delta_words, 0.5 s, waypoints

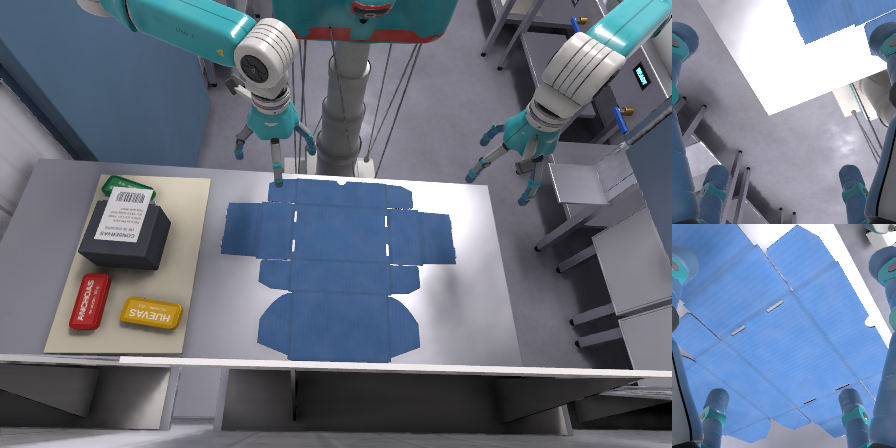R -64 579 436, 0 100 -2, 99 0 14, 120, tips 0 -67 124, 67 0 124, 0 67 124, -67 0 124. L 346 533 390, 0 100 -4, -95 -1 -32, 120, tips 0 67 124, 67 0 124, 0 -67 124, -67 0 124. Base. Camera 1649, 7 89 45, 100 -8 0

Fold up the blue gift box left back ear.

R left 37 down 41 near 76 tipnear 5 ccw 15 tipleft 1 close 33t500514500i478500499m500478499r522500499 L left 22 down 62 near 58 tipnear 7 ccw 50 tipleft 6 close 33t500486500i479500500m500521500r521500500 B500500500
